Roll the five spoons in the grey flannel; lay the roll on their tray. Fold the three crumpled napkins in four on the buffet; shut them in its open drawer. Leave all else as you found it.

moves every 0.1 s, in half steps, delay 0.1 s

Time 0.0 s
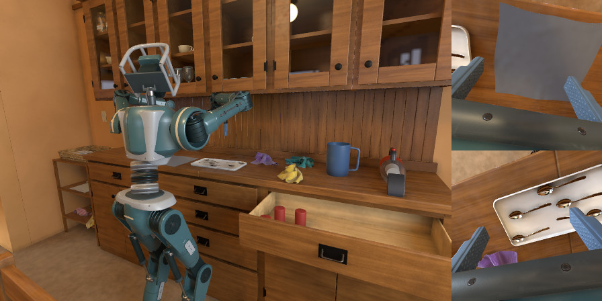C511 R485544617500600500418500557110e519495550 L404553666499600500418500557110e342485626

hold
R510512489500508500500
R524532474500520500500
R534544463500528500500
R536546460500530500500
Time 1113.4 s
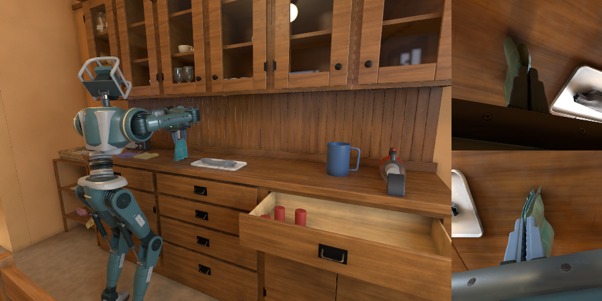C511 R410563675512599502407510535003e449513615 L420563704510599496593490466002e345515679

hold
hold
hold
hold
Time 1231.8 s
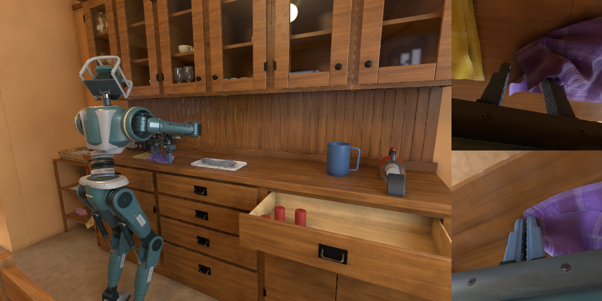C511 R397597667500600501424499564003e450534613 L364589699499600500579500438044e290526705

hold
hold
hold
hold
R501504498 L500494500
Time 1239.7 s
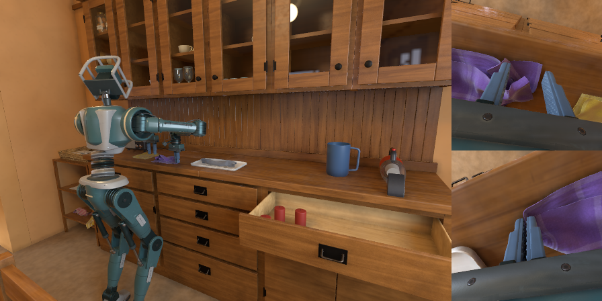C511 R413595656500600500421500561003e459531598 L367581671500600499414500551044e299523704

L504500504500500500497
L510500507
L519500512503500499500
L527500518
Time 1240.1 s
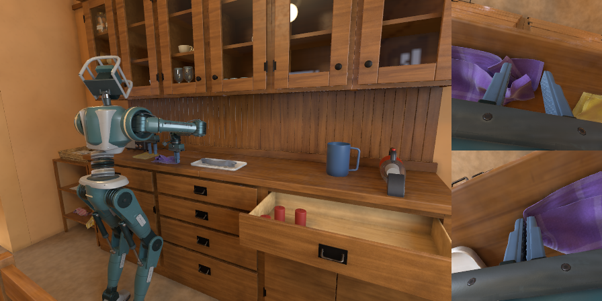C511 R413595656500600500421500561003e459531598 L368581672500600500414500551041e300523704

L532502521
L534506522
L529516519
L522524513
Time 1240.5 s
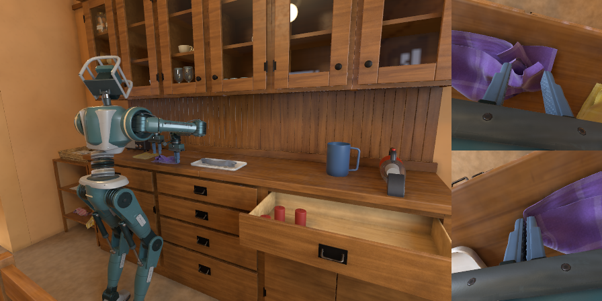C511 R413595656500600500421500561003e459531598 L375582677500600500414500551041e304523703

L514530507
L505532503
L500526500
L500516500e500502500
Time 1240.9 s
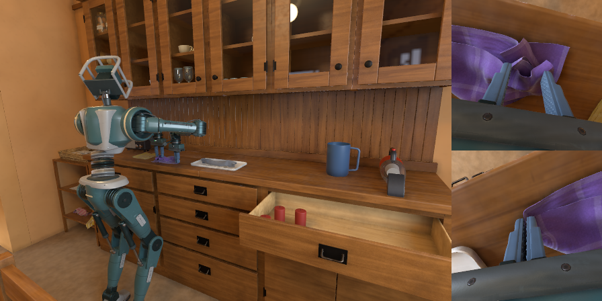C511 R413595656500600500421500561003e459531598 L377589678500600500414500551041e307527702

L500508500e500498500
Le500498500
hold
hold
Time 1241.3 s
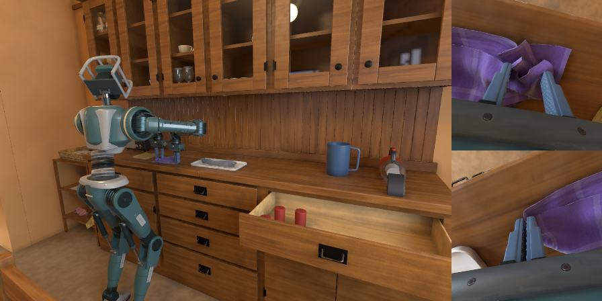C511 R413595656500600500421500561003e459531598 L377590678500600501414500551041e307527702

L500498500500500500494
L500498500498500499500
L500498500498500499494
hold
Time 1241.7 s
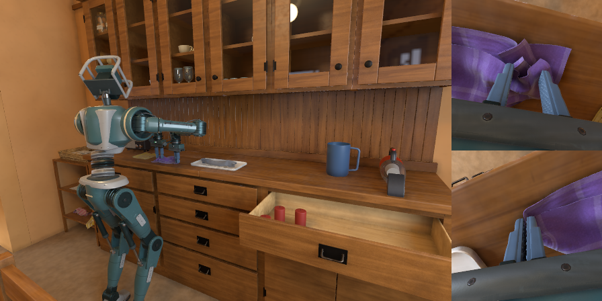C511 R413595656500600500421500561003e459531598 L377590678500600500414500551031e307527702

L500500500500500500494
hold
hold
L500500500500500500494
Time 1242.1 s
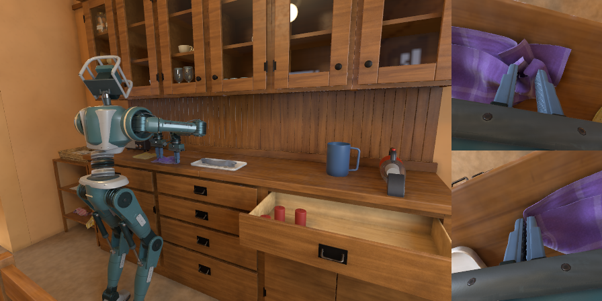C511 R413595656500600500421500561003e459531598 L377590678500600500414500551025e307527702

hold
L500500500500500500497
hold
L500500500500500500494
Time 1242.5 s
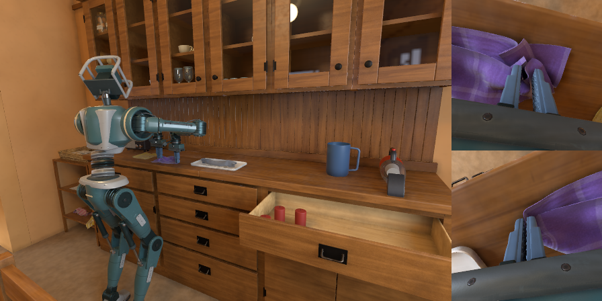C511 R413595656500600500421500561003e459531598 L377590678500600500414500551016e307527702

hold
hold
hold
L500500500500500500497
hold
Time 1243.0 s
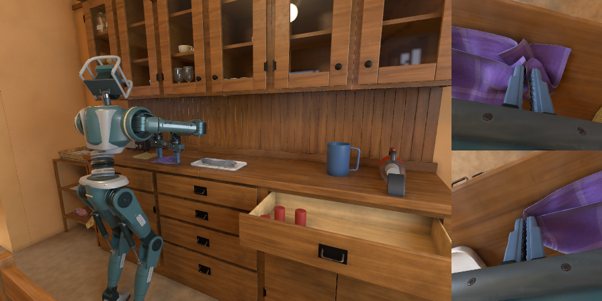C511 R413595656500600500421500561003e459531598 L377590678500600500414500551010e307527702

L500500500500500500497
hold
hold
hold
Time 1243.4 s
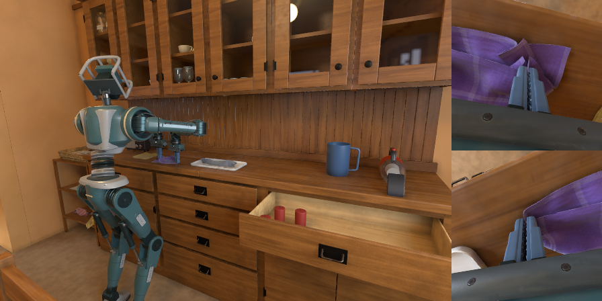C511 R413595656500600500421500561003e459531598 L377590678500600500414501551002e307527702

hold
L499500502500500500504
hold
L500500500
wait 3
R501494498500498500500 L500496500
R501488498500496500500 L500492500
R500476500500494500500 L498486499
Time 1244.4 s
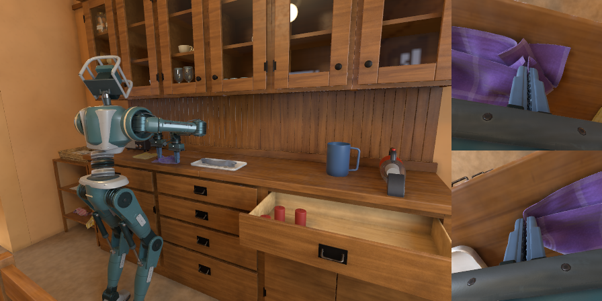C511 R413594656500600500420500560003e459530598 L378590678500600500414501551002e307527702

R500466500500492500500 L498480499502502501500
R500454500500488500500 L498474499
R498446499500486500500 L496466498499502502500
R493440496 L492452498
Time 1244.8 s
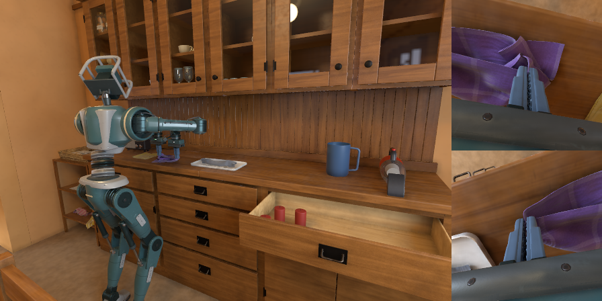C511 R413586656500600500416500554003e460527597 L377585677500600500414500552002e307525703

R487438495 L486442497
R483436494 L482438495
R481438493 L481438493
R479440492497498501500 L478438491499500502500e484460501
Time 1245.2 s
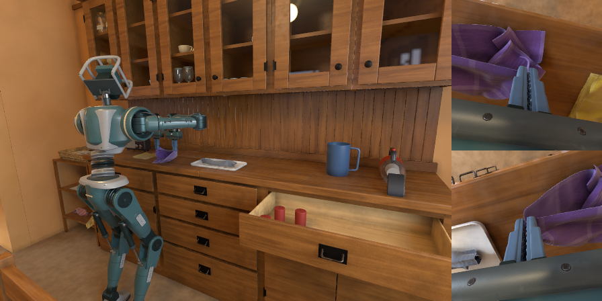C511 R410572655500600501415500552003e460521598 L374572677500600500414500552002e304520703

R474442489e492468516 L471442490e482462500
R471442487495500502500 L470442489496500503500
R471442487 L471442487496500503500
R470446485496500503500 L468446484496500503500
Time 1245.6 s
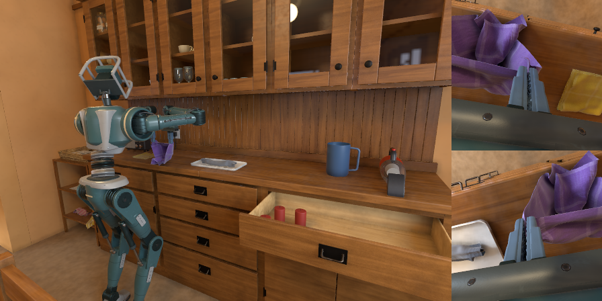C511 R404559653499600498414500552003e458515601 L368559675499600498414500552002e300512704

R467448481496498503500 L465448480496500503500
R464452478495498502500 L462452477496498504500
R462454477 L461454476
R463462475497498501500 L460462473496498503500
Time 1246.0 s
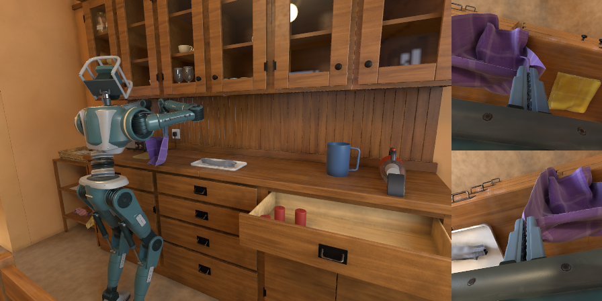C511 R397548649497600495414500551003e456509605 L361548670497600496414500551002e296507703

R466470474497498501500 L462468474
R468480475 L467478477
R473490478 L472490479
R481494484 L479496483
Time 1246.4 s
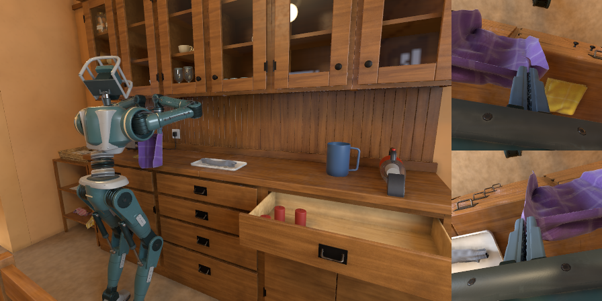C511 R389542644497600495414500550003e453505608 L353542665497600495414500551002e291504703

R489496490 L488496489
R496500496
L498500499
hold
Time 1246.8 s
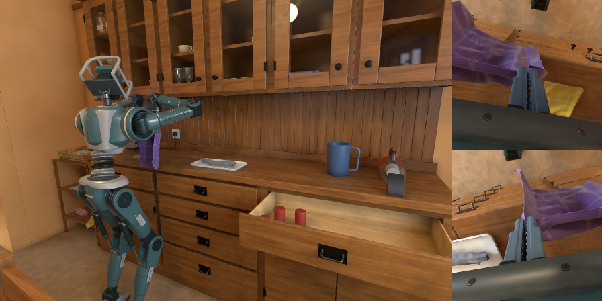C511 R387542642497600494414500550003e453504609 L351541663496600494414500551002e290503703

hold
hold
hold
hold
